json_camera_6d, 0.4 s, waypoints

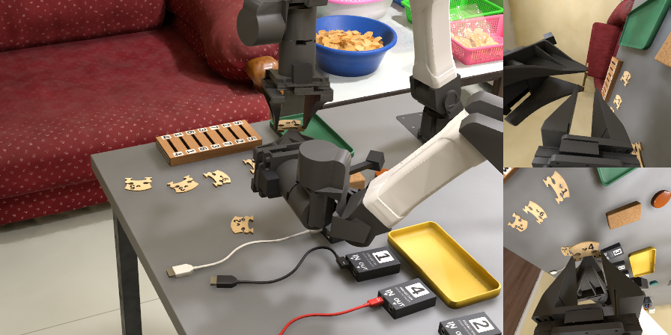R 63 -74 1364, 0 95 32, 99 -4 14, 45. L 67 -42 1347, -36 -52 77, -6 84 54, 28. Camera 797, 2 -85 -53
{"right": {"position": [0.063, -0.074, 1.364], "rotation": [-0.145, -0.315, 0.938, 0.989, -0.043, 0.138], "gripper": 0.045}, "left": {"position": [0.067, -0.042, 1.347], "rotation": [0.930, -0.152, 0.334, -0.058, 0.838, 0.543], "gripper": 0.028}}

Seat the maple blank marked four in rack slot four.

{"right": {"position": [0.063, -0.074, 1.364], "rotation": [-0.144, -0.314, 0.938, 0.990, -0.041, 0.138], "gripper": 0.043}, "left": {"position": [0.064, -0.042, 1.347], "rotation": [0.923, -0.165, 0.349, -0.055, 0.838, 0.542], "gripper": 0.028}}
